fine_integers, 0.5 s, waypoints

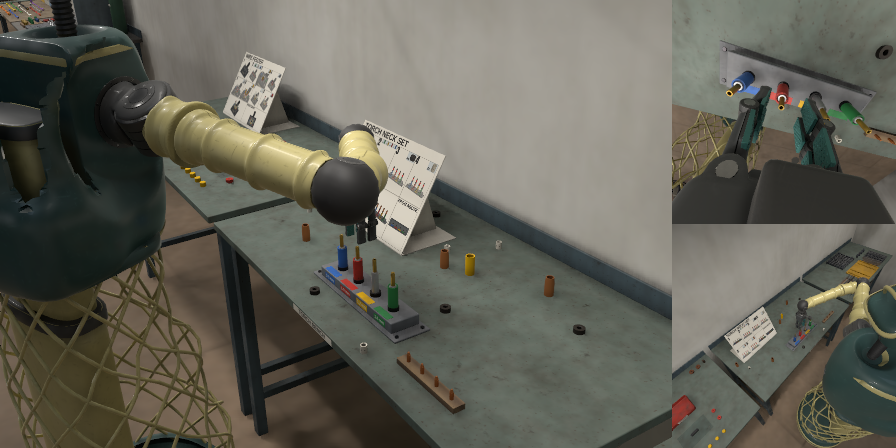R 436 -477 175, 1 0 -100, -40 -92 0, 43. Base. Camera -858 -1429 957, 71 56 -43, 60 -80 -5
43600,-47731,17467,-30728,6450,-86,4333,0,0,0

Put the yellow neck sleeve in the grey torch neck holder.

54543,-56767,18571,-30766,6462,56,4078,1,1,-3
